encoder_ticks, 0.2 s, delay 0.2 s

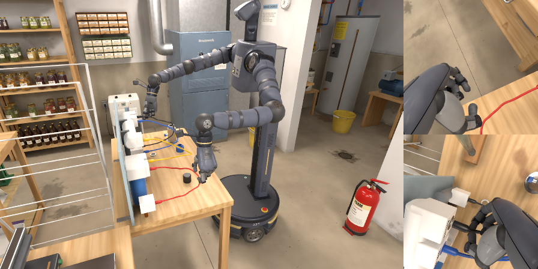R joints 75 0 -80 51 73 -61 148, 684 116 249, 29 82 -49, 8 -53 -85, 0, tips 16 40 105, 19 55 107, 6 45 63, -10 43 56, -22 42 51. L joints 15 64 -9 78 49 -86 99, 471 610 182, 22 -34 -91, 19 -90 39, 13, tips 17 -27 107, 17 -67 108, 7 -43 74, -10 -40 66, -22 -39 59. Torso joints 791. Base. Camera 594 1389 766, -16 -88 -45, -98 19 -1
2900,2054,1133,2623,2884,1349,3737,0,16,40,105,19,55,107,6,45,63,-10,43,56,-22,42,51,2224,2777,1949,2931,2604,1064,3172,13,17,-27,107,17,-67,108,7,-43,74,-10,-40,66,-22,-39,59,791,0,0,2048

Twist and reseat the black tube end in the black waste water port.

2902,2022,1142,2559,2894,1354,3698,0,21,60,92,24,34,93,6,45,62,-10,43,56,-21,41,51,2233,2773,1943,2922,2600,1064,3167,13,17,-27,106,17,-67,108,7,-44,75,-10,-40,66,-21,-39,58,791,0,0,2048
